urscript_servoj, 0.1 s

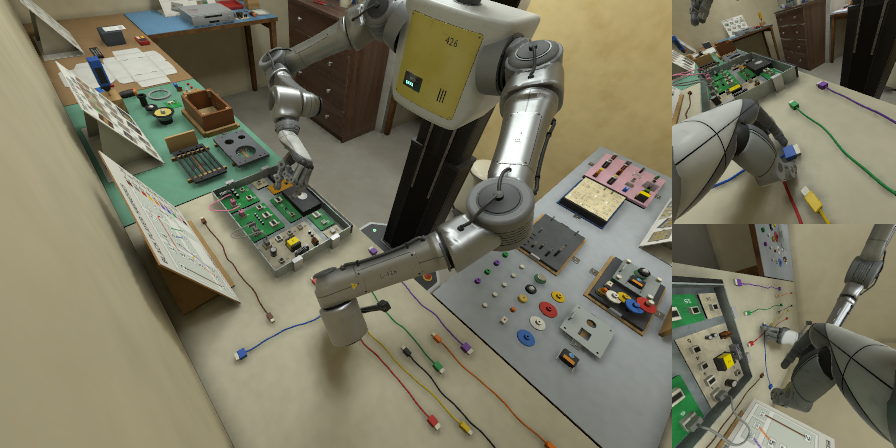R joints 39 49 -56 128 46 -46 -38, 572 -48 199, 64 18 -74, -26 96 0, 21, tips 14 25 134, 16 76 135, 6 47 80, -11 44 71. L joints 64 41 -88 60 131 -73 -85, 578 248 8, -32 9 -94, 28 96 0, 17, tips 15 -27 134, 17 -74 136, 7 -47 80, -11 -43 71. Torso joints 819. Base. Camera 896 491 760, -47 -48 -74, -77 63 7
servoj([0.6853, 0.8509, -0.9741, 2.2304, 0.7984, -0.8035, -0.6717]) # right
rq_move(204) # right
set_thumb([0.014, 0.025, 0.134]) # right
set_index([0.016, 0.076, 0.135]) # right
set_middle([0.006, 0.047, 0.080]) # right
set_ring([-0.011, 0.044, 0.071]) # right
servoj([1.1183, 0.7200, -1.5373, 1.0497, 2.2930, -1.2763, -1.4810]) # left
rq_move(213) # left
set_thumb([0.015, -0.027, 0.134]) # left
set_index([0.017, -0.074, 0.136]) # left
set_middle([0.007, -0.047, 0.080]) # left
set_ring([-0.011, -0.043, 0.071]) # left
set_torso([0.819])
set_base([0.000, 0.000, 0.0000])

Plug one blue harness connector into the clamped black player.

servoj([0.6860, 0.8504, -0.9743, 2.2291, 0.7995, -0.8032, -0.6722]) # right
rq_move(205) # right
set_thumb([0.014, 0.024, 0.134]) # right
servoj([1.1168, 0.7180, -1.5369, 1.0464, 2.2932, -1.2776, -1.4830]) # left
rq_move(226) # left
set_thumb([0.016, -0.031, 0.135]) # left
set_index([0.017, -0.068, 0.136]) # left
